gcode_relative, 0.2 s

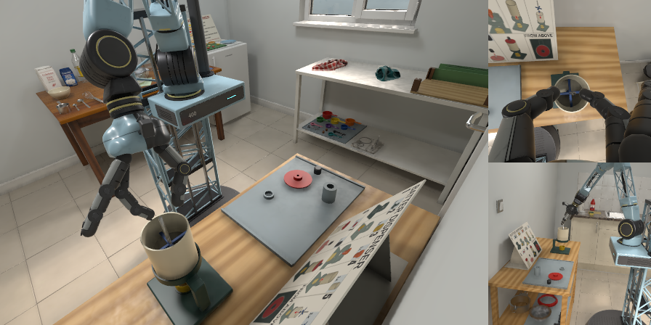R 556 -405 1075, 48 -16 -86, -18 -98 8, 35, tips 0 -30 176, 30 124 158, 0 29 178, -30 125 157. Camera 934 -530 1418, -59 55 -59, 72 69 -7

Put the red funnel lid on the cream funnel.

G91 G1 X5.2 Y39.5 Z4.5 A0.3 B0.9 C-0.2 S43.0
